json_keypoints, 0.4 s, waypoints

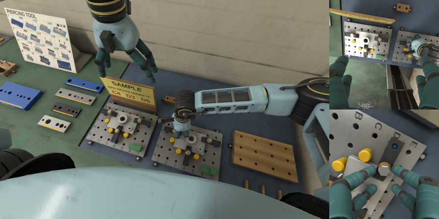R 344 -22 78, 0 0 -100, 96 30 0, 25, tips 19 -20 131, 19 21 131, -19 20 131, -19 -20 131. L 362 143 396, 0 0 -100, 0 -100 0, 112, tips 19 66 131, 19 -66 131, -19 -66 131, -19 66 131. Base. Camera 119 10 653, 48 7 -87, 15 -99 0
{"right": {"points": [344.0, -21.8, 198.2, 322.2, -28.7, 78.3, 365.1, -15.4, 78.1], "thumb": [18.6, -20.4, 131.0], "index": [18.6, 20.7, 131.2], "middle": [-18.6, 20.4, 131.2], "ring": [-18.6, -20.3, 131.2]}, "left": {"points": [362.6, 143.3, 515.9, 362.5, 77.3, 396.0, 362.4, 209.0, 395.8], "thumb": [18.6, 66.1, 131.0], "index": [18.6, -66.1, 131.0], "middle": [-18.6, -66.1, 131.0], "ring": [-18.6, 66.1, 131.0]}, "base": [0.0, 0.0, 0.000]}

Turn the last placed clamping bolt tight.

{"right": {"points": [350.8, -17.1, 198.0, 334.6, -33.5, 78.1, 366.5, -1.7, 77.9], "index": [18.6, 20.4, 131.1], "middle": [-18.6, 20.7, 131.3], "ring": [-18.6, -19.6, 131.1]}, "left": {"points": [362.6, 143.5, 515.8, 362.5, 77.6, 395.9, 362.3, 209.3, 395.8]}, "base": [0.1, 0.2, 0.000]}
